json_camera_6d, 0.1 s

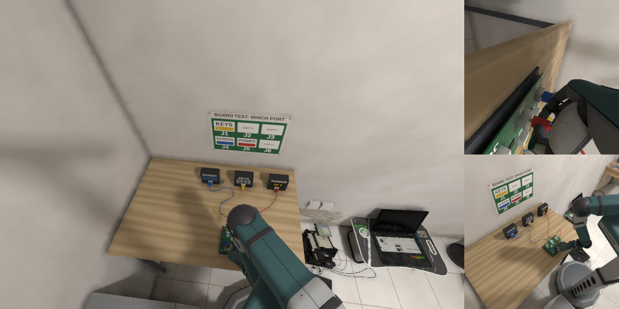R 29 428 920, 14 -33 93, -99 -11 11, 1, tips 17 34 106, 19 57 109, 6 45 63. Base. Head 38 51. Camera 1028, 0 -64 -77
{"arm": {"position": [0.029, 0.428, 0.920], "rotation": [-0.067, 0.937, 0.344, -0.988, -0.111, 0.110], "gripper": 0.001, "thumb": [0.017, 0.034, 0.106], "index": [0.019, 0.057, 0.109], "middle": [0.006, 0.045, 0.063]}, "base": [0.000, 0.000, 0.000], "head": [0.662, 0.883]}

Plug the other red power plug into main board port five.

{"arm": {"position": [0.030, 0.432, 0.924], "rotation": [-0.065, 0.938, 0.342, -0.988, -0.109, 0.112], "gripper": 0.000, "thumb": [0.021, 0.055, 0.093], "index": [0.024, 0.034, 0.091], "middle": [0.006, 0.045, 0.063]}, "base": [0.000, 0.000, 0.000], "head": [0.662, 0.883]}
